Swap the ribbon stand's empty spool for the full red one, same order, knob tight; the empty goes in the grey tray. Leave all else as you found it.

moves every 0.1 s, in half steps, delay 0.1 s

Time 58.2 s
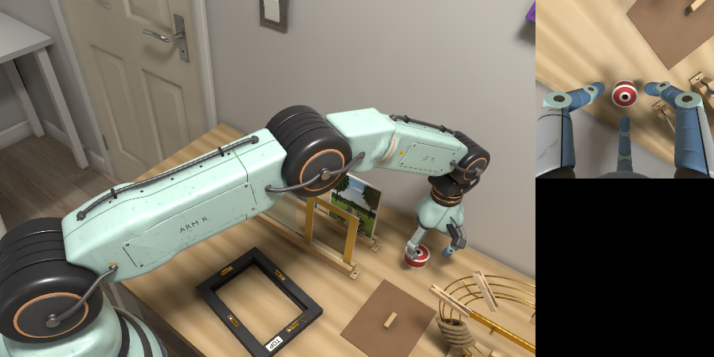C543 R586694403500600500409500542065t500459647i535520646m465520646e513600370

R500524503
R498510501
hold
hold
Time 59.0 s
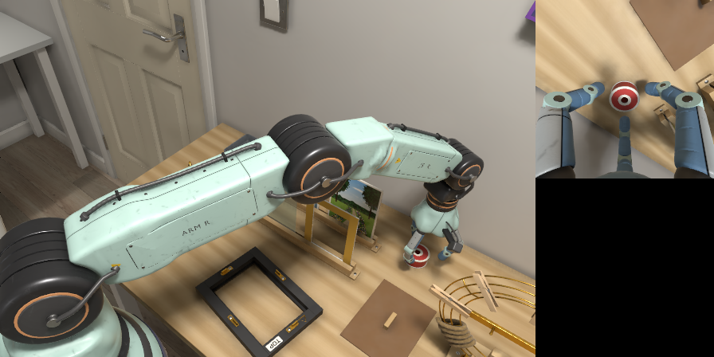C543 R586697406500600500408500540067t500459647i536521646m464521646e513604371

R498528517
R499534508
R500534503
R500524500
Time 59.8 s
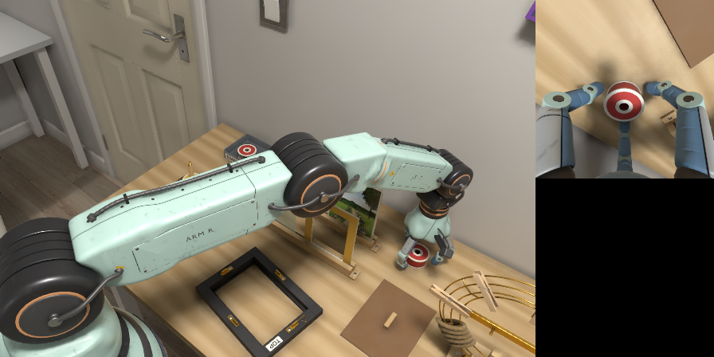C543 R586706408500600500408500540068t500458647i536521646m464521646e513612373

hold
Rt500506500i495497500m505497500
Rt500512500i490494500m510494500
Rt500512500i490494500m510494500
Rt500510500i490494500m510494500
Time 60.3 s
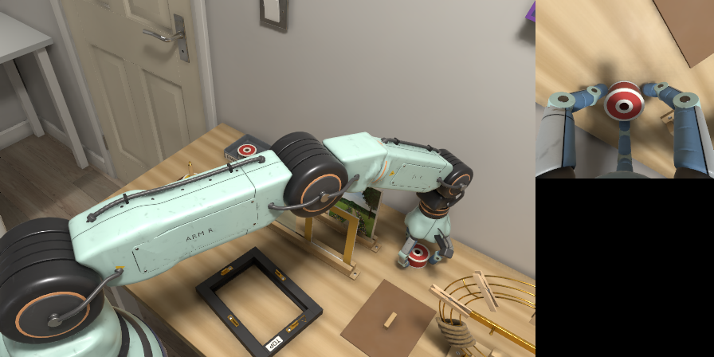C543 R586706408500600500408500540051t500468647i529517647m471517647e513612373

Rt500502499i497498499m503498499
Rt500506497i492495496m508495496
R500502500t500510495i486492494m513493494
Rt500510496
R500498500i487493496m512494496
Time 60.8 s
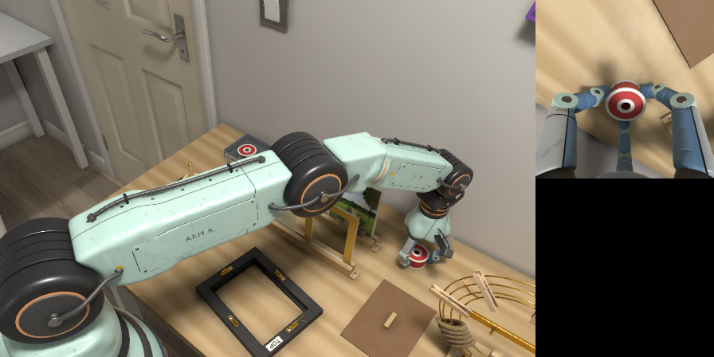C543 R586706408500600500408500540048t500469646i528516646m472516646e513612373

R500484500
R502466499
R500444497
R500426497
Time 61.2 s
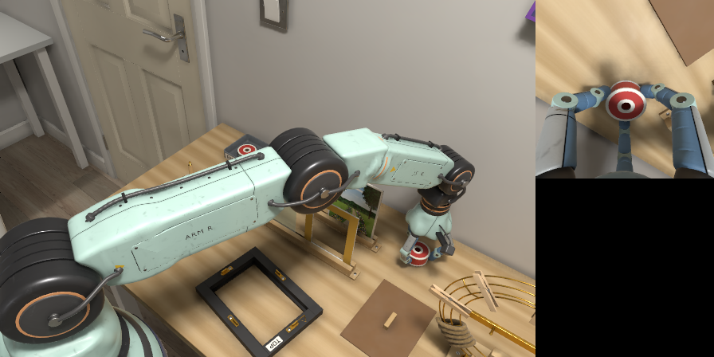C543 R586699408500600500408500540048t500469646i528516646m472516646e513606372

R500408497
R500400497
R499394498
R494394499
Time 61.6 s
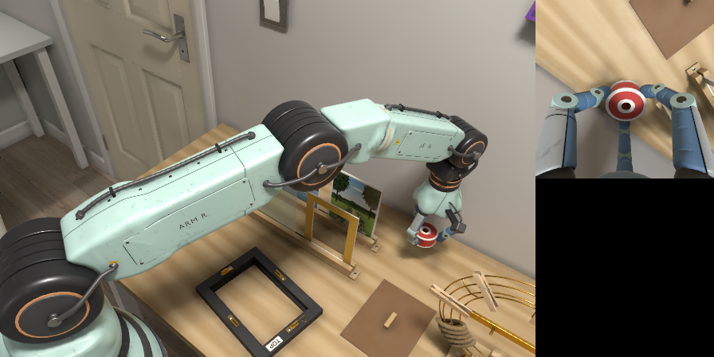C543 R586680408500600500408500540048t500469646i528516646m472516646e510592371

R481396505
R466402511
R447418520
R430436531
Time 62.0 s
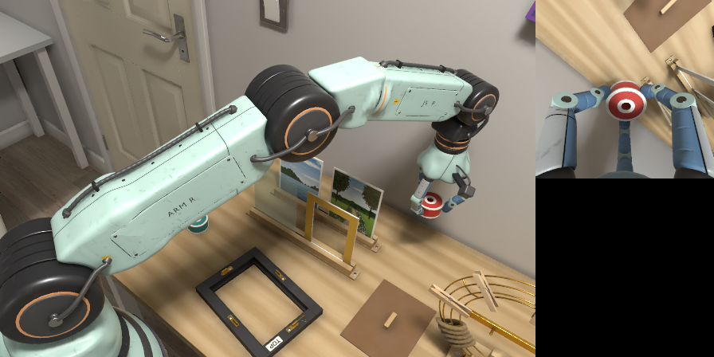C543 R580658409500600500408500540048t500469646i528516646m472516646e503576371

R415456537500500500500
R406478539
R402490543
R402496543
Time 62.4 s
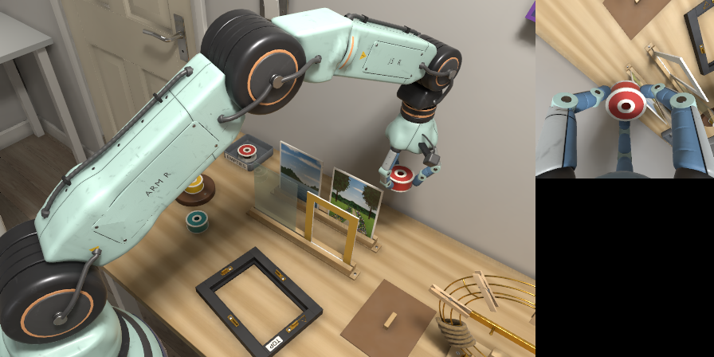C543 R561650417501600500408501540048t500469646i528516646m472516646e490560372

R402500543
R403500541
R402500543
R400500544
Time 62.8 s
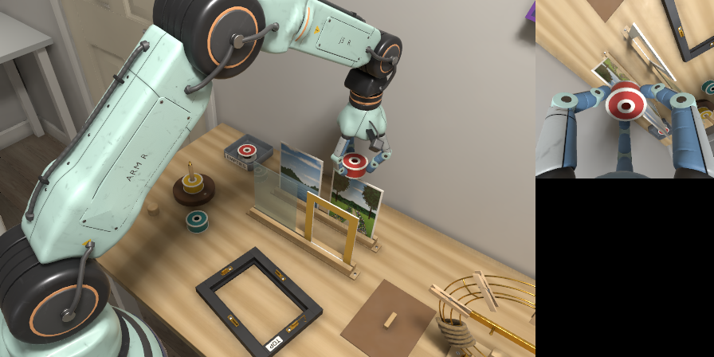C543 R539650427501600500408501540048t500469646i528516646m472516646e478551375

R402500543
R402498543
R402498543
R403500541
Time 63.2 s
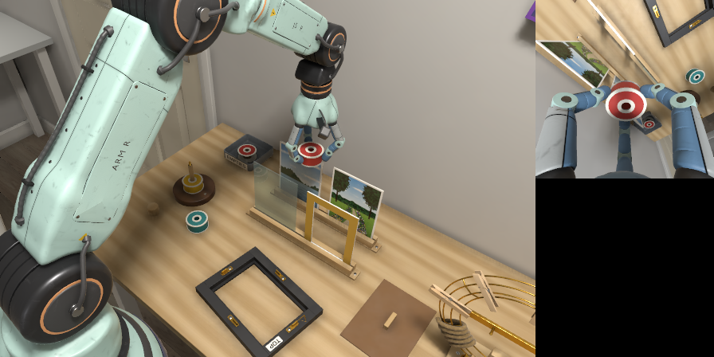C543 R517650437501600500408500540048t500469646i528516646m472516646e468546377

R403500541
R403500541
R402500543t500509498i487492495m513495496
R402500543
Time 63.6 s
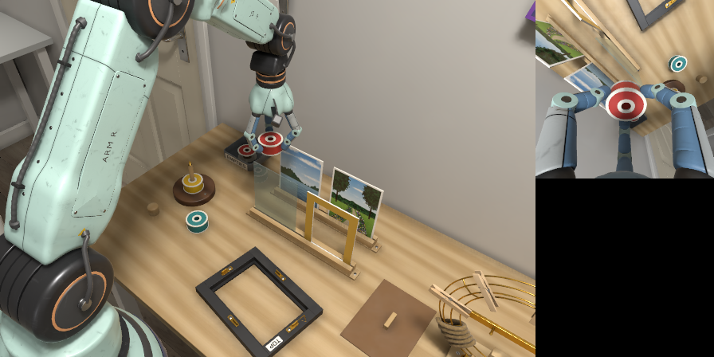C543 R495650446500600500408500540048t500469646i528516646m472516646e459544380

R403500544
R402500543
R402502543
R402506543
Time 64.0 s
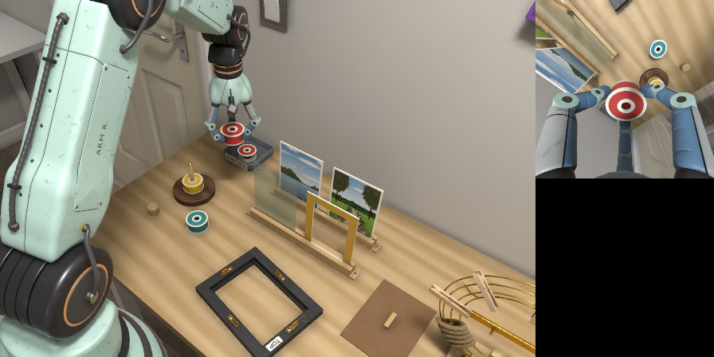C543 R471650457500600500408500540048t500469646i529516646m472516646e451544384

R406518542
R412530537
R432548530
R453564521
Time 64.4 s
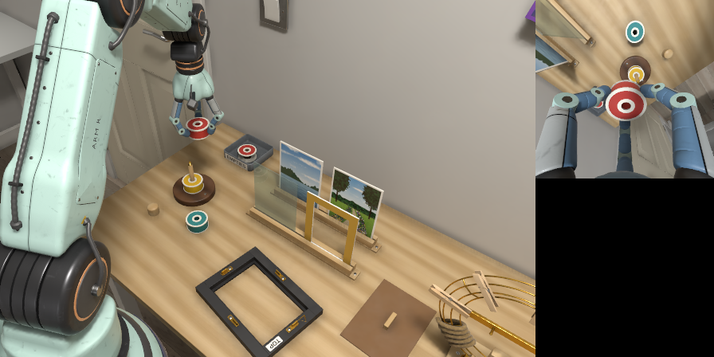C543 R452657465500600499408500540048t500469646i529516646m472516646e445548392

R471574512
R486574505
R494562502
R498550501
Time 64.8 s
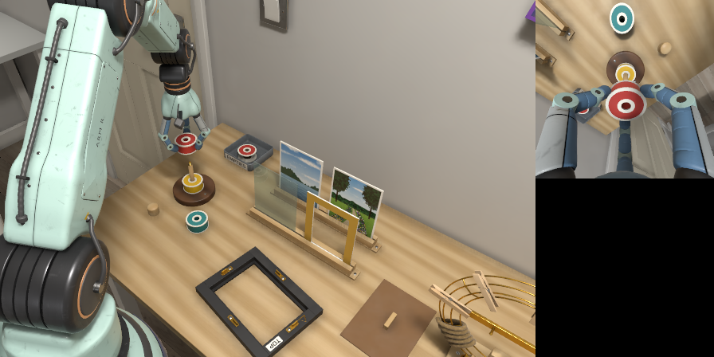C543 R448671466500600499408500540048t500469646i529516646m472516646e444555399

R500536500
R500522500i486493495m512493496
hold
hold
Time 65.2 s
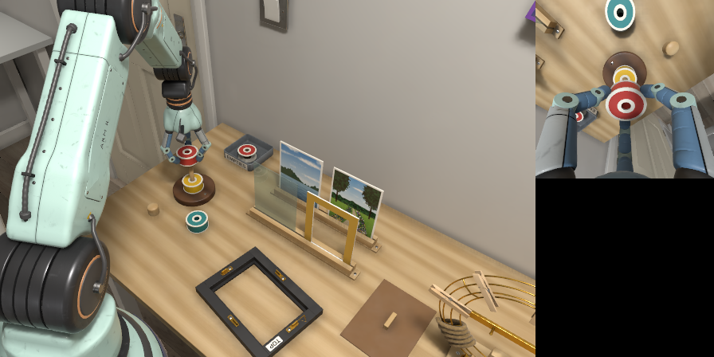C543 R448678467500600500408500540048t500469646i528516646m472516646e444558402

hold
R500508500
R501514502502500499500
R501518502
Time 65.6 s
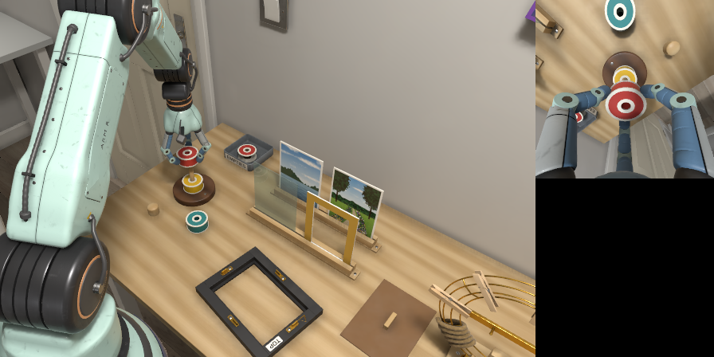C543 R448679467500600500408500540048t500469646i528516646m472516646e444559402

R500518500
R500518500
R500522500
R500532500
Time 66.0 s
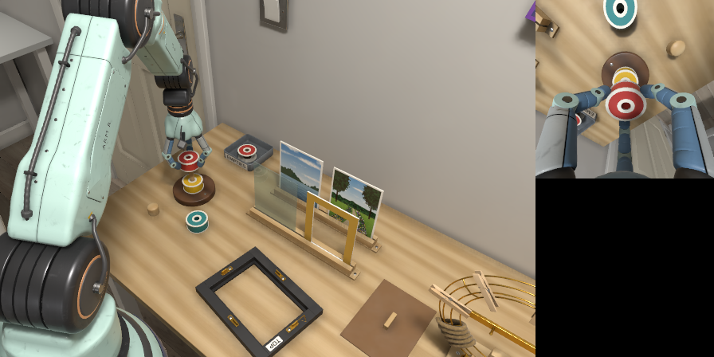C543 R448684467500600500408500540048t500469646i528516646m472516646e445561404

R500540500
R500544500
R500542500
R500530500
